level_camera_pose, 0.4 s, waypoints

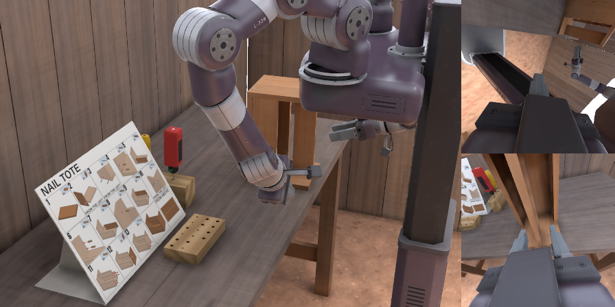R 315 747 1753, -90 34 27, 29 0 96, 46. L 123 655 1217, 32 64 69, 20 -76 62, 0. Base. Camera 1663, 0 42 91, 100 0 0
R579687688410534527529500596046 L531664554532564569520424562000 B500500500

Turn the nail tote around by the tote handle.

R563687690408521532533499595046 L531664554533564569520424562000
